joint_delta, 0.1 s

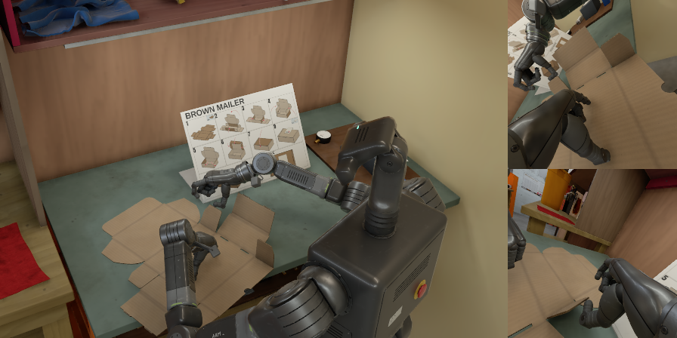R joints 45 27 -35 72 79 -45 -26, 624 -117 920, 19 44 -88, 73 53 43, 28, tips 18 18 106, 16 78 107, 6 43 74, -9 40 66, -21 39 59. L joints 42 18 -41 87 61 -78 -36, 479 31 864, 1 1 -100, -23 97 0, 67, tips 15 9 122, 15 -103 124, 6 -44 75, -10 -40 66, -21 -39 60. Torso joints 328. Base. Camera -401 859 2097, 52 -61 -59, -75 -67 3

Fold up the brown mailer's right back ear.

R516483455534367508635502t501497500i500500500m500500500r500500500l500500500 L502496486485486491503485t499499500i502512503m500500500r500500499l500501500 B500500500
